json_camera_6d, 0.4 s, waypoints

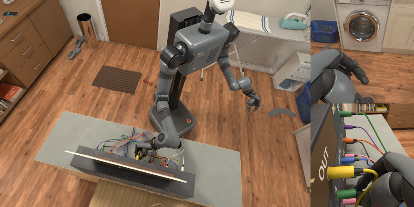R -90 305 947, -26 86 43, -80 -44 40, 0, tips 14 41 122, 24 56 126, 6 45 63, -14 43 57. L 680 41 1175, -5 91 40, -96 6 -26, 12, tips 17 -27 123, 25 -66 125, 6 -44 75, -13 -40 67. Base. Camera 1076, 5 -52 -85
{"right": {"position": [-0.090, 0.305, 0.947], "rotation": [-0.535, 0.245, -0.808, -0.804, -0.442, 0.398], "gripper": 0.000, "thumb": [0.014, 0.041, 0.122], "index": [0.024, 0.056, 0.126], "middle": [0.006, 0.045, 0.063], "ring": [-0.014, 0.043, 0.057]}, "left": {"position": [0.680, 0.041, 1.175], "rotation": [0.261, 0.400, -0.878, -0.964, 0.063, -0.258], "gripper": 0.012, "thumb": [0.017, -0.027, 0.123], "index": [0.025, -0.066, 0.125], "middle": [0.006, -0.044, 0.075], "ring": [-0.013, -0.040, 0.067]}, "base": [0.000, 0.000, 0.000]}

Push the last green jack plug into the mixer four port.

{"right": {"position": [-0.089, 0.307, 0.947], "rotation": [-0.525, 0.247, -0.815, -0.813, -0.428, 0.394], "gripper": 0.001, "thumb": [0.019, 0.058, 0.115], "index": [0.022, 0.033, 0.115], "middle": [0.006, 0.045, 0.064], "ring": [-0.013, 0.043, 0.057]}, "left": {"position": [0.680, 0.044, 1.173], "rotation": [0.261, 0.403, -0.877, -0.964, 0.063, -0.258], "gripper": 0.012, "thumb": [0.017, -0.026, 0.123], "index": [0.025, -0.066, 0.125], "middle": [0.006, -0.044, 0.074], "ring": [-0.013, -0.040, 0.067]}, "base": [0.000, 0.000, 0.002]}
